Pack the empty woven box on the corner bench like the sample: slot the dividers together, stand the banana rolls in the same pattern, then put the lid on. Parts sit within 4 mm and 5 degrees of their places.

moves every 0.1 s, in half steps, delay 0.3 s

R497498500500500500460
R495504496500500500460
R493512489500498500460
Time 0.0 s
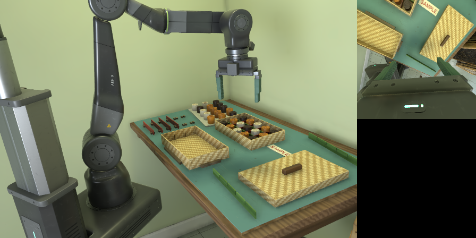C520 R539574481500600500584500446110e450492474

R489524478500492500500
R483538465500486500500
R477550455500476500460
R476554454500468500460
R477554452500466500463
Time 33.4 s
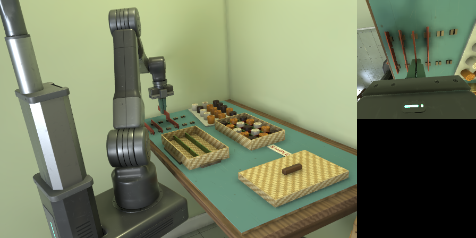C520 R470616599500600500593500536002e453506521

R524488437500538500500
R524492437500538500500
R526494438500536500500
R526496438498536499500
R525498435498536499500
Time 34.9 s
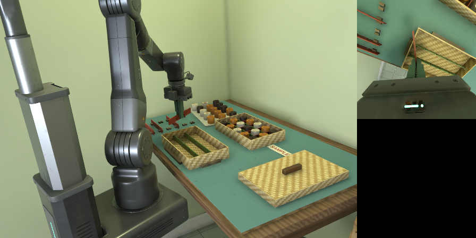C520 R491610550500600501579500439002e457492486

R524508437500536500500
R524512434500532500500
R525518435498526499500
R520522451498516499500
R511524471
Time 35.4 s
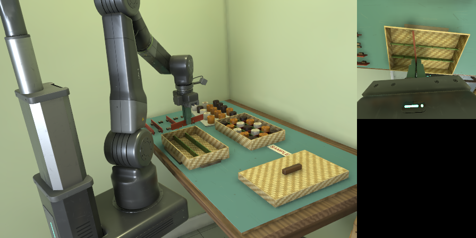C520 R499611531500600500550501413002e457491475

R506518487500502500500
R502510494
hold
hold
hold
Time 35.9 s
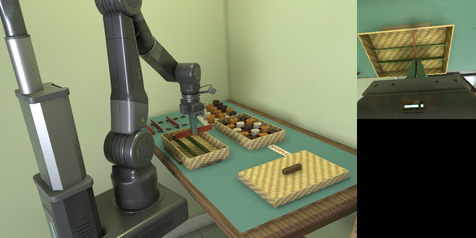C520 R503617521500600500540500408002e459491476

hold
R500500500
R500500503
hold
hold
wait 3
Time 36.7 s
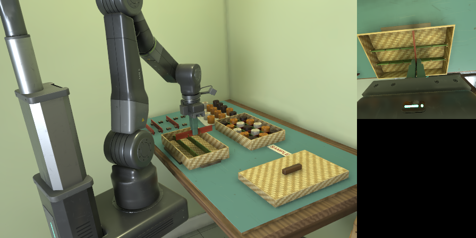C520 R503617522500600500540500409002e459491476

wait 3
R500512500501500496500
R503522500504500493500
R503526500504500493500
R503524500504500493500
R500520500502500494500
R498516499
R497510497
R494506498
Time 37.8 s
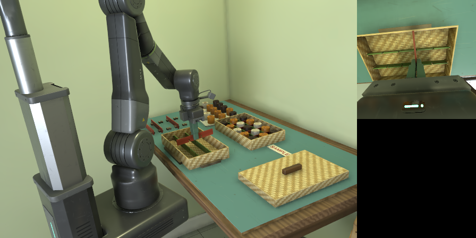C520 R504623522506600503540500409002e460491480

R496506499
R498508499
R500508497499500502500
R501510498499500504500
R500516500496500507500
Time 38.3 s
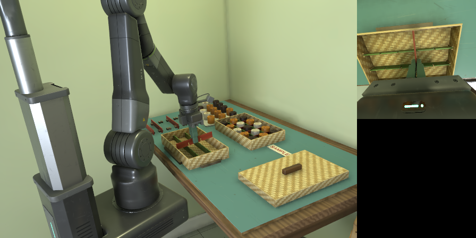C520 R503625521507600503541500409002e461492482

R500520500497500510500
R502520501
R501522498499500502500
R498524499
R500524500500500500500
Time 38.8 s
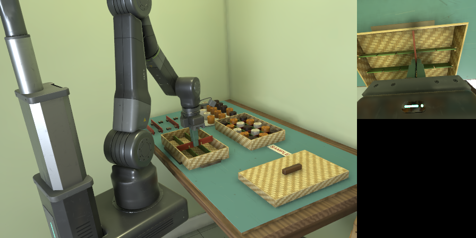C520 R503630521501600501541500409002e466494488

R501520498
R500512500
R498508499
hold
hold
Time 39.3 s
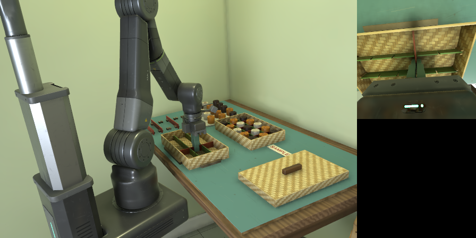C520 R503635522500600500541500409002e468495493

R498506499499500502512
hold
hold
hold
hold
hold
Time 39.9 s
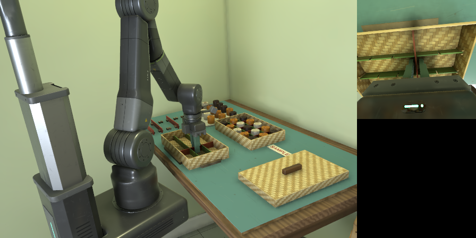C520 R503636521500600500541500409014e469496494

R500488500
R500474500
R500454497
R497434500
R491426511500496500500
R485430524500488500500
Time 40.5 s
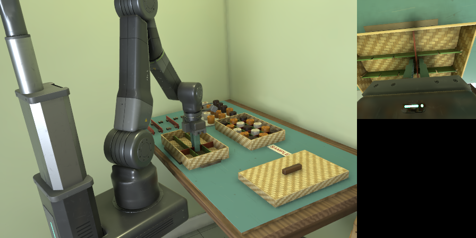C520 R503632522500600500541500409014e466494488

R478446542500478500500
R471462554500470500500
R467478558500464500500
R468486557500462500500
R470490555502464501500
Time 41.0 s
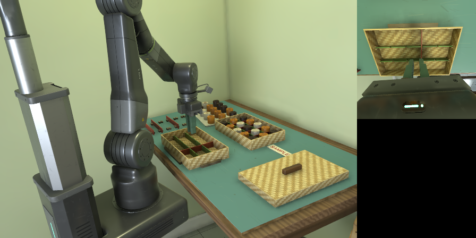C520 R499614528500600500552500414014e457491477

R468494557502464501500
R467496556500464500500
R467498556500464500500
R468498557502464501500
R470500555502464501500
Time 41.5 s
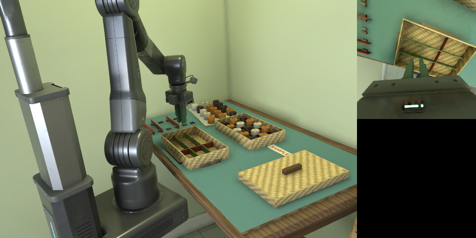C520 R489611544500600500578500438014e456492484

R470500555500464500500
R467500556500464500500
R467500556502462501500
R470500555502464501500
R470504555500464500500
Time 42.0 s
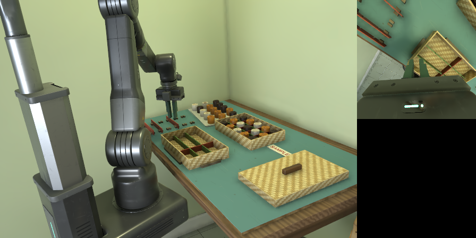C520 R480611560501600500595499469014e455494494

R467506556500464500500
R468510554502464501500
R469516553502464501500
R471524551500464500500
R473530548500464500500
